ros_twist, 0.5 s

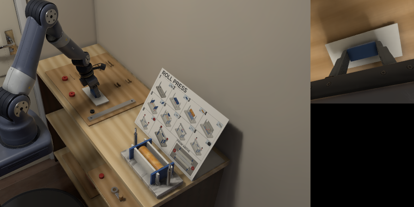R 494 129 43, 26 -1 -97, -6 -100 0, 59. Base. Camera -165 -1126 1122, 50 59 -63, 78 -62 4

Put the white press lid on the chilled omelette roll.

twist: {linear: {x: -0.011, y: -0.093, z: 0.081}, angular: {x: 0.00, y: 0.00, z: 0.00}}
gripper: {position: 0.050}
cmd_vel: {linear: {x: 0.000, y: 0.000}, angular: {z: 0.000}}
